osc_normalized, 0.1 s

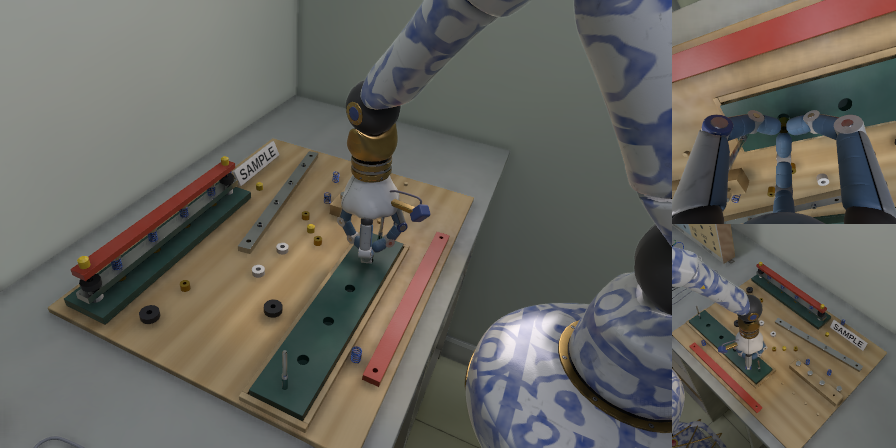R 435 -97 46, -9 1 -100, 70 71 -6, 9, tips 0 -13 132, 11 6 132, -11 6 132. Base. Camera 246 485 564, 32 -73 -61, -89 -44 6

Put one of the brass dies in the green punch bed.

[-0.001, -0.001, -0.016, 0.000, 0.000, 0.000, 1.00, 0.000, 0.000, 0.000, 0.000, 0.000, 0.000, 0.000, 0.000, 0.000, 0.000, 0.000, 0.000]
